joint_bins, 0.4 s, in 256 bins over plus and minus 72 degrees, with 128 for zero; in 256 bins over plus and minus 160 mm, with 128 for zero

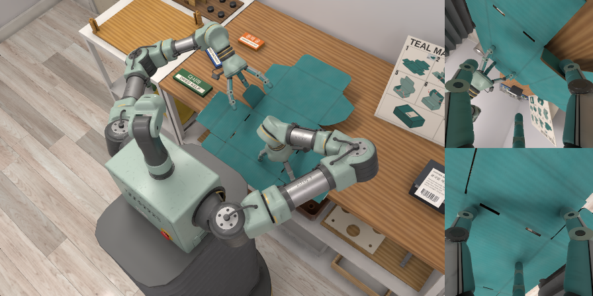R joints 100 29 -108 131 -133 92 76, 405 -100 16, 22 0 -98, -98 -1 -22, 142, tips 0 -83 146, 72 42 146, -71 41 147. L joints 76 45 -65 95 -89 90 76, 496 113 129, -11 -72 -69, 52 55 -66, 142, tips 0 82 147, 71 -41 147, -70 -41 147. Torso joints 313. Base. Camera -248 -616 1346, 35 45 -83, 67 -74 -12

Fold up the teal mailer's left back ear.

128 128 128 128 128 128 128 241 128 128 128 127 127 129 128 128 128 128 119 127 129 124 122 139 255 128 127 128 128 128 128 128 128 128 128 128 128 128
